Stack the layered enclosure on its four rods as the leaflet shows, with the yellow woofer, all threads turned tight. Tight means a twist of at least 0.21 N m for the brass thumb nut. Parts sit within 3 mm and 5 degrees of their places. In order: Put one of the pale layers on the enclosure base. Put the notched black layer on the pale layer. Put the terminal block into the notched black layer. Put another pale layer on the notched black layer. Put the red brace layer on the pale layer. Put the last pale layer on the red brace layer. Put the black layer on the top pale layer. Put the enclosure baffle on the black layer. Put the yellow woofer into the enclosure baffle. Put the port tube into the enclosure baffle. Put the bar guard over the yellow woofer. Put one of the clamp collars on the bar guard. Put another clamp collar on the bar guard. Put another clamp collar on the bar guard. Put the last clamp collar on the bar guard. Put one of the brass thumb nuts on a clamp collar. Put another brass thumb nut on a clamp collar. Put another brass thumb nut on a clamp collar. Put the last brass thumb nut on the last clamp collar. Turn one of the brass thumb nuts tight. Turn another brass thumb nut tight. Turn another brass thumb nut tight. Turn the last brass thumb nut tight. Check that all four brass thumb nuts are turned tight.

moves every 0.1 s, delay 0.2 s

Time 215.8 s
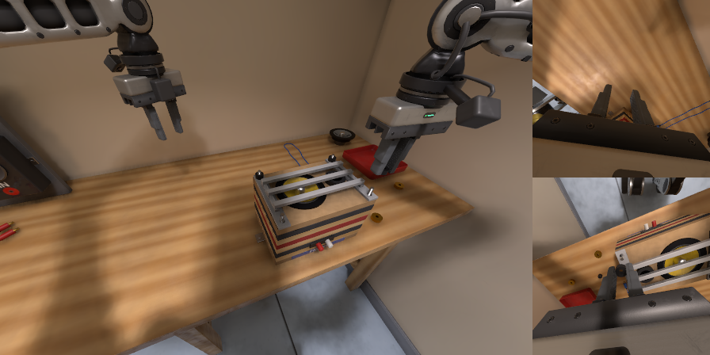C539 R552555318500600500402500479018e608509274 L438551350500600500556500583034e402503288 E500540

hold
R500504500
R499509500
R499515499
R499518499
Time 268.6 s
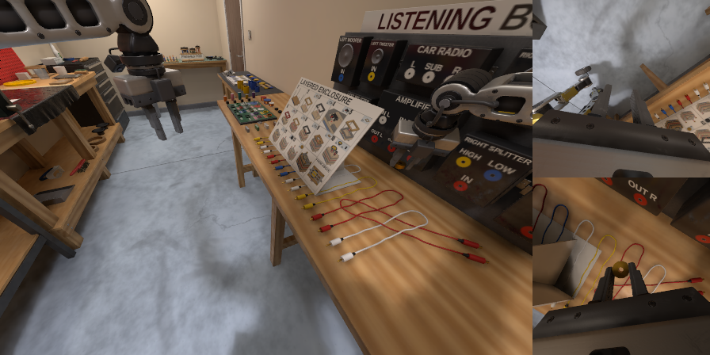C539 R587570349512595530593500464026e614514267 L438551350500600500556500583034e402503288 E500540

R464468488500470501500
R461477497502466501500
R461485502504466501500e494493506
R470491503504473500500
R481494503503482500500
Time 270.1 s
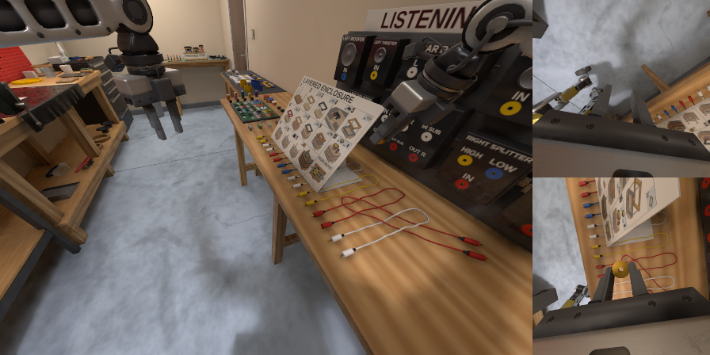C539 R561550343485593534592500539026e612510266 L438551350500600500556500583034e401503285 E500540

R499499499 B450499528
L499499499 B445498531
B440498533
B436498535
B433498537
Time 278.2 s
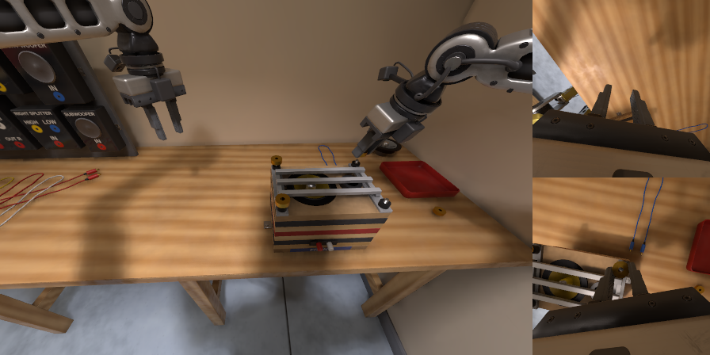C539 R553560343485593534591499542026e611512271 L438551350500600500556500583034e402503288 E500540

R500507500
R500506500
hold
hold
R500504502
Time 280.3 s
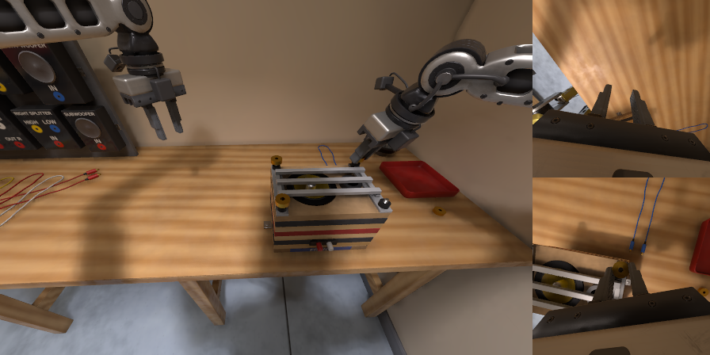C539 R553564343485593534591500542026e611513272 L438551350500600500556500583034e402503288 E500540

R501502498
hold
hold
R500502499499514500500
R500502499499529500500
R500502500499534500500
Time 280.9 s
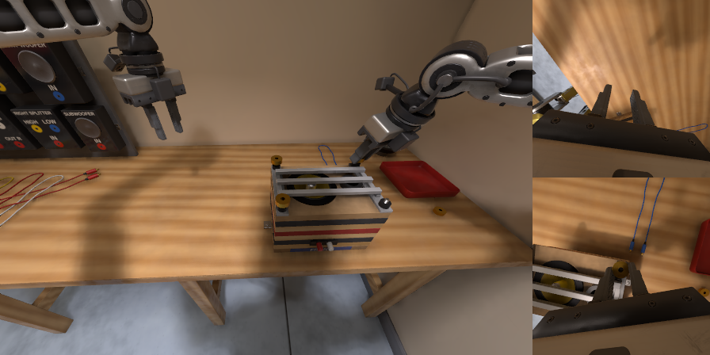C539 R553564343485592535592499540026e611512272 L438551350500600500556500583034e402503288 E500540

R500502500499535500500
R500502499500535500500e483486513
R500502499499535500500
R500502499499535501500
R500502499500533501500
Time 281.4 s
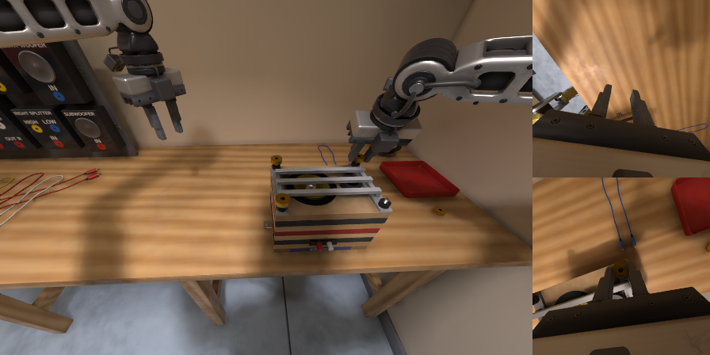C539 R553564343509592537597499478026e603505278 L438551350500600500556500583034e402503288 E500540

R500502499500521500500
hold
hold
hold
R500502499499500500511
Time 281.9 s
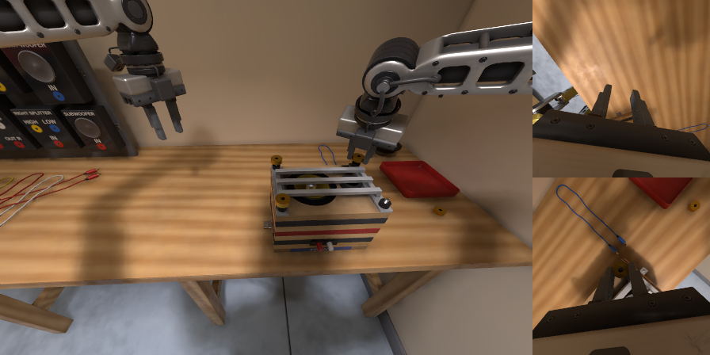C539 R553564343522592531582500443026e598503282 L438551350500600500556500583034e402503288 E500540

hold
hold
hold
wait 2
R501492500
R503484500500500501500
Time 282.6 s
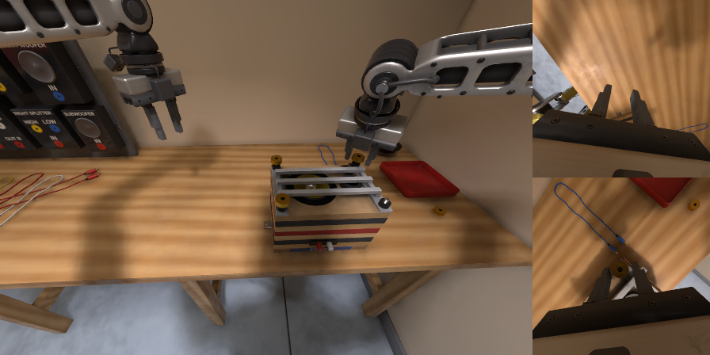C539 R553564343522593530582499443037e597503283 L438551350500600500556500583034e402503288 E500540

R511479499499501502500
R522479497497502503506
R537488496496503504500e520503480
R549501495495504505500
R555512494494505506500
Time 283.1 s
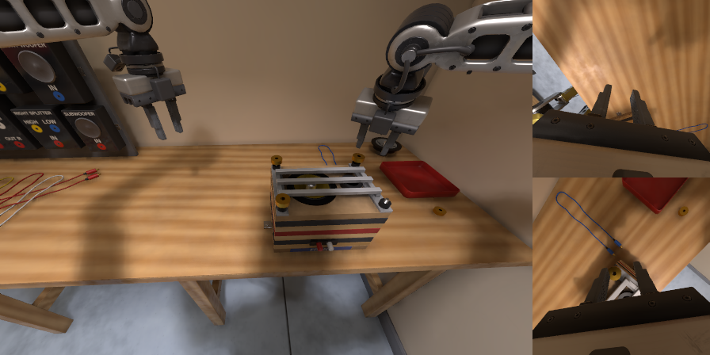C539 R563555342519595527581501441043e603503276 L438551350500600500556500583034e402503288 E500540

R557521493493505506500
R557527494493505506500
R557529494494505505500e516519483
R556530494494505505500e512516486
R555529494493505505500e508514491
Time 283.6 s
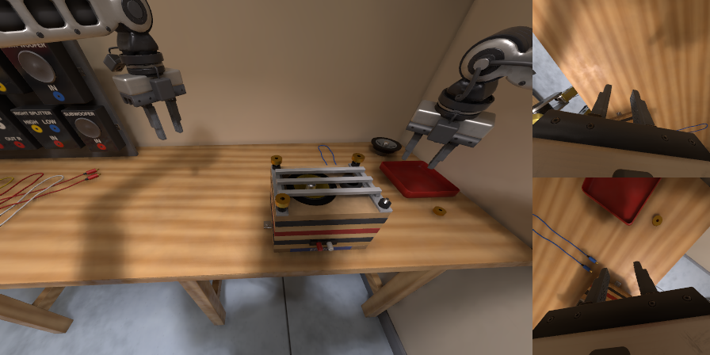C539 R594567339509599513575502433043e616514264 L438551350500600500556500583034e402503288 E500540

R553531494493505505500
R548531494494504504500
R537530496496503503500
R525528497498503501500
R513522499499502500500
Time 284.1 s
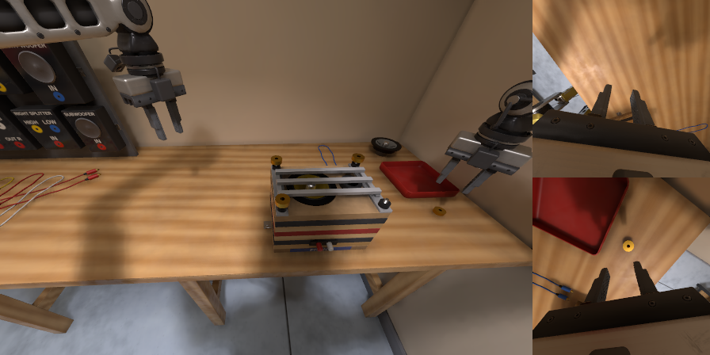C539 R620584335501600501569501428043e618522263 L438551350500600500556500583034e402503288 E500540

R505514500
R501506500e501507501
Re501504500
hold
hold
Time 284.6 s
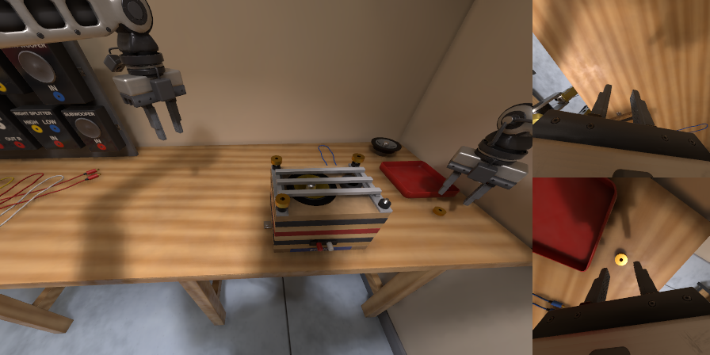C539 R624591335500600500568500426043e619525264 L438551350500600500556500583034e402503288 E500540

hold
hold
R499505500500496500500
R498510500500493500500
R497516499500493500500
R498521499500494500500
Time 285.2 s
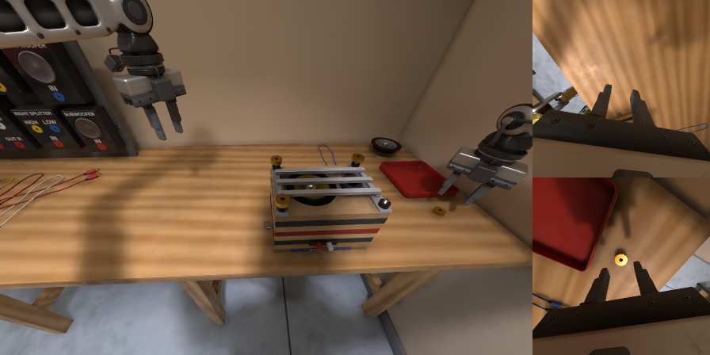C539 R624592335500600500570500429043e619526264 L438551350500600500556500583034e402503288 E500540

R500524499
R500523500500499500500
R500518501
R500513501
R500507500
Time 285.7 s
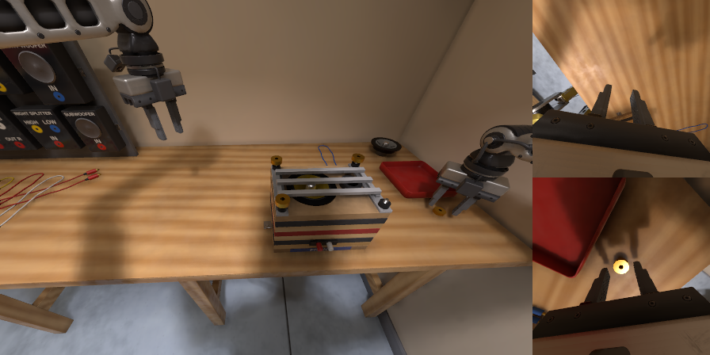C539 R623602335500600500575500434043e618529265 L438551350500600500556500583034e402503288 E500540

hold
hold
R500500500500500500460
R500500500500500500460
R500500500500500500472
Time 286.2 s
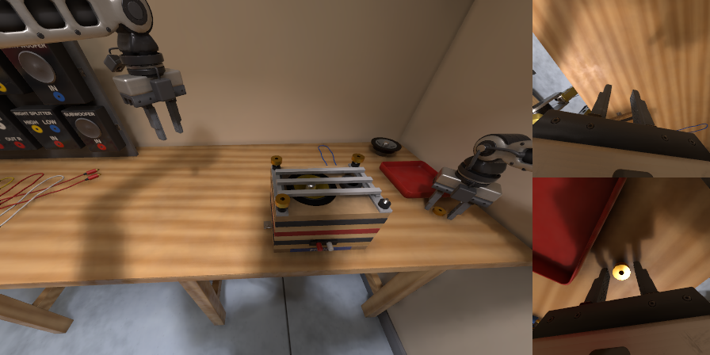C539 R623606335501600500575500434041e618530266 L438551350500600500556500583034e402503288 E500540

hold
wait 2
R498492499500499500500
R494484498500496500500
R484472495500490500500
R473464490499485500500
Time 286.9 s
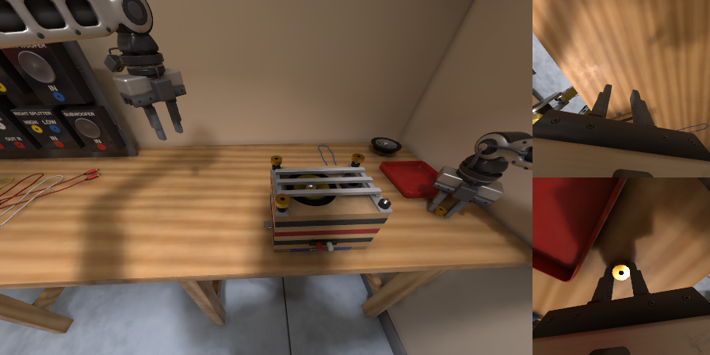C539 R622604334501600500576500435028e618529265 L438551350500600500556500583034e402503288 E500540

R462461486499479500500
R455462483500473500500
R451463482500471501500e502490491
R449463481499470501500
R449463481499470500500
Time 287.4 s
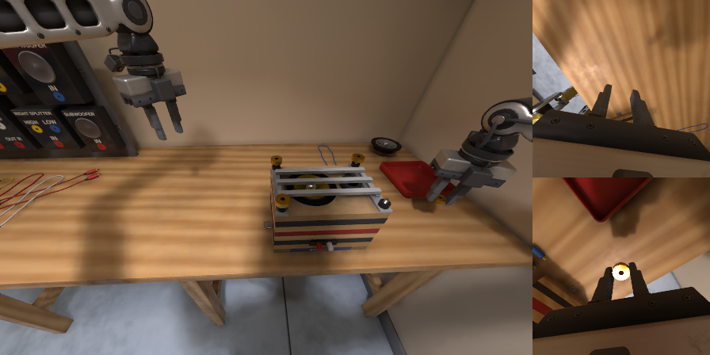C539 R601582327501600501596500473028e621524257 L438551350500600500556500583034e402503288 E500540

R449464481499470500500
R448464481499470501500
R448464482499470501500e490479513
R449465482499471500500
R452467483499472500500
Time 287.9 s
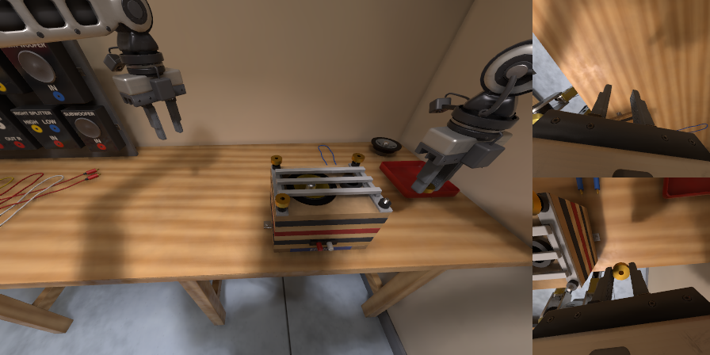C539 R574562317500600500596499529028e618516261 L438551350500600500556500583034e402503288 E500540

R461476485499477501500
R471486489500483501500
R483497494500490501500
R492505498500496500500
R498508500
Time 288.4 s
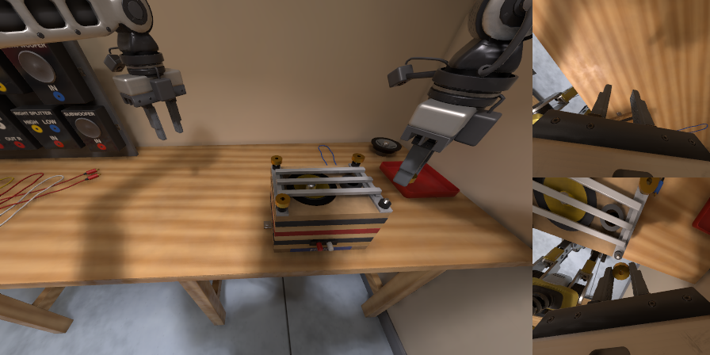C539 R555552310501600500578499563028e612509267 L438551350500600500556500583034e402503288 E500540

R500506500
hold
R500501500
hold
hold
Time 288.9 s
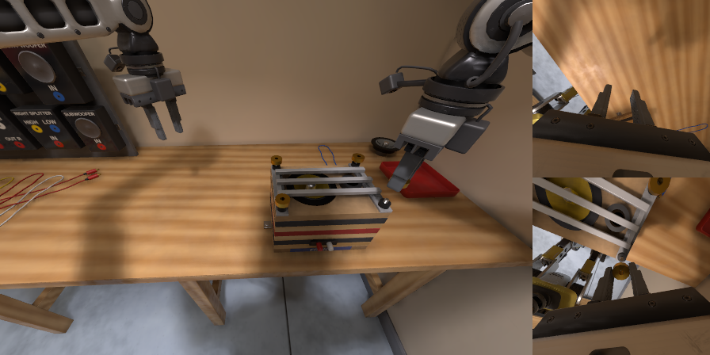C539 R555554310501600500578499563028e612509268 L438551350500600500556500583034e402503288 E500540

R500504500
R500509500
R500516501e501503500
R501520502e502504500
R500518501e502505500
R500514500
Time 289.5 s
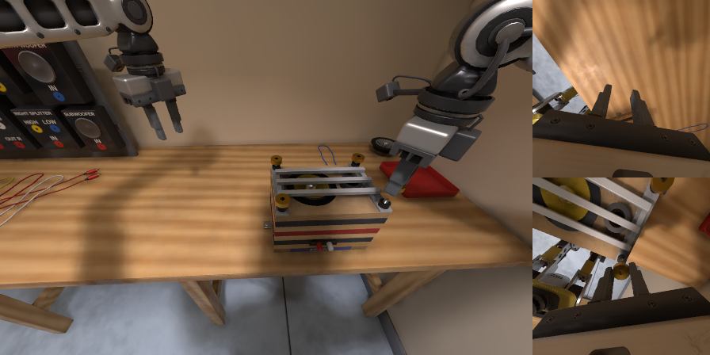C539 R555560310501600500578499563028e613511268 L438551350500600500556500583034e402503288 E500540

R500509500
R500505500
hold
hold
R500503501500522500500
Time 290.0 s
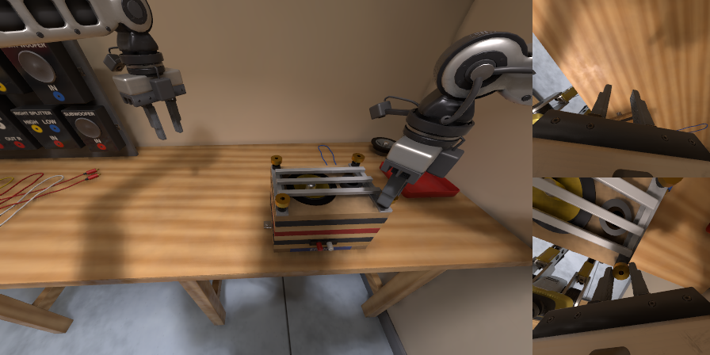C539 R555565310501600500578499563028e613512268 L438551350500600500556500583034e402503288 E500540

R500503501500545500500
R500503501500554500500e499495499
R500503501500555501500
R500503501500555500500
R500503501500554500500e499495499
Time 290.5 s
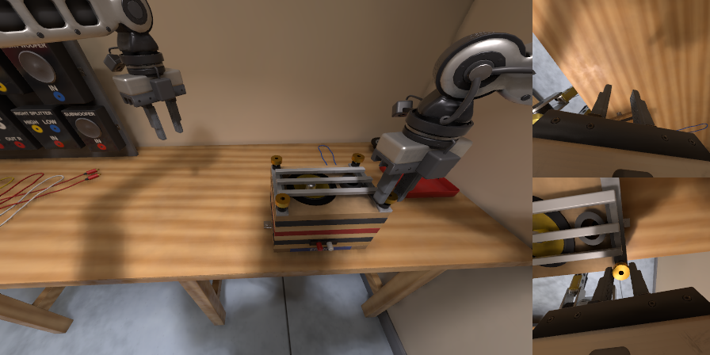C539 R555565310500600500600500495028e613511268 L438551350500600500556500583034e402503288 E500540

R500502501500554500500
R500502501500555500500
R500502501500555500500e499494498
R500502501500555500500
R500502501500555500500
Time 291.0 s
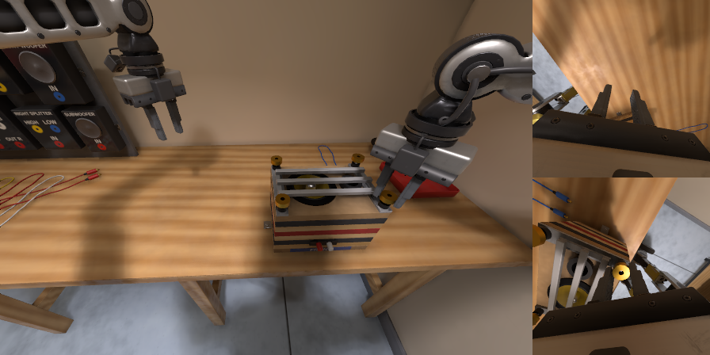C539 R555565310501600500548500412028e612508267 L438551350500600500556500583034e402503288 E500540

R500502501500555500500e500494497
R500502500500555500500
R500502500500555500500
R500502500500554500500e498493498
R500502500500554500500
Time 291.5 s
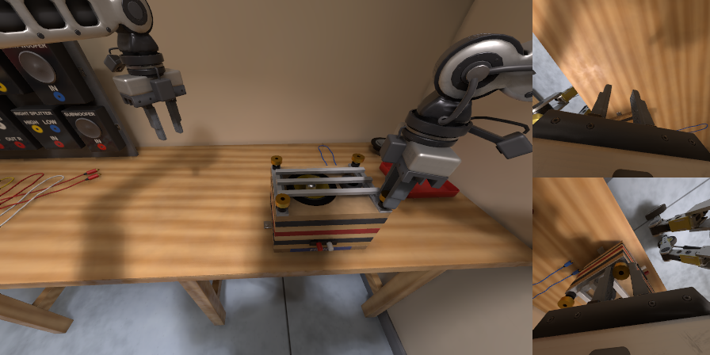C539 R555565310500600500450500413028e612506266 L438551350500600500556500583034e402503288 E500540

R500502500500555500500
R500502500500555500500e500501500
R500502500500555500500
R500502500500555500500
R500502500500555500500e501502501
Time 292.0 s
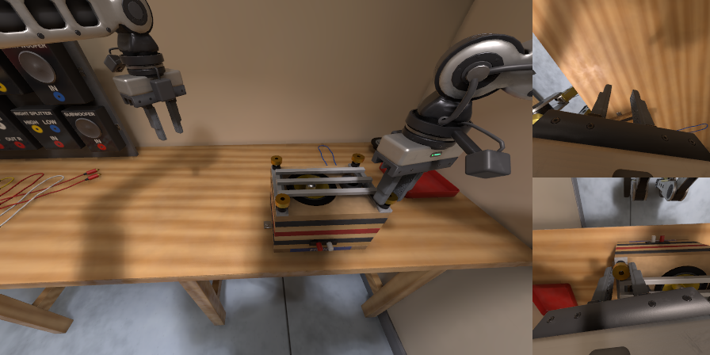C539 R555565310500600500400500497028e611504266 L438551350500600500556500583034e402503288 E500540

R500502500500555500500
R500502500500555500500
R500502500500554500500e500502501
R500502500500554500500
R500502500500555500500
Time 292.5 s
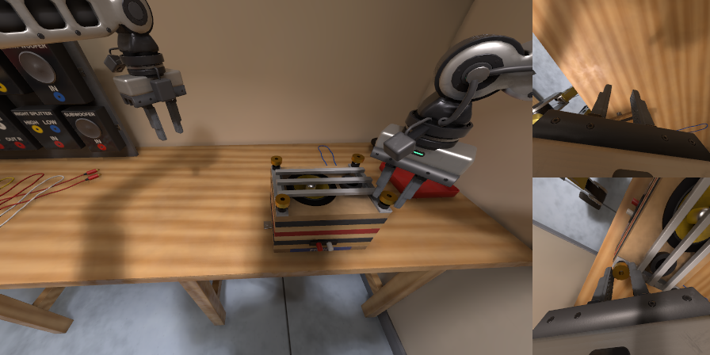C539 R555565310500600500437500578028e611504266 L438551350500600500556500583034e402503288 E500540

R500502500500555500500
R500502500500551501500
R500502500500532501500
R500501501500512500500
hold
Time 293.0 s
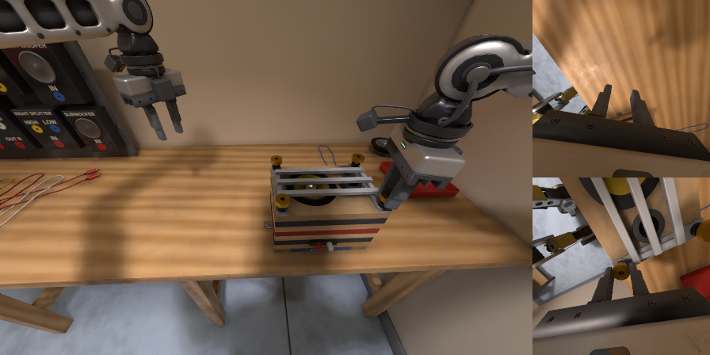C539 R555565310500600500529500596028e611503265 L438551350500600500556500583034e402503288 E500540

hold
R500502500500500500511
hold
hold
hold
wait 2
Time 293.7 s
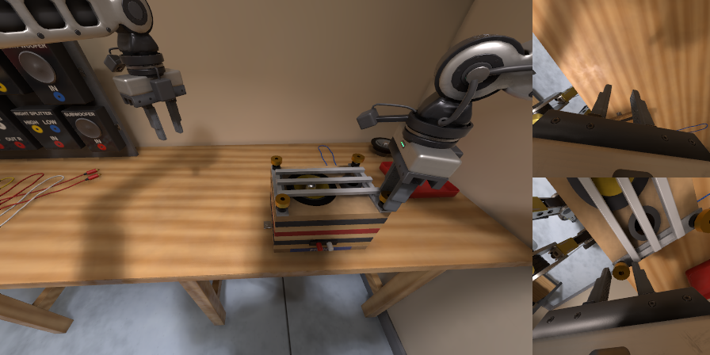C539 R555565310500600501531499595039e611503265 L438551350500600500556500583034e402503288 E500540

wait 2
R500501500499477500500e499500501 L509500499500498500503
R500501500499454500500 L521501498500496500500
R500501500499445500500 L539501496500493500500
R500501500500444500500 L554501493500490500500
R500502500500444500500e502505502 L563501491500488500500e535491513
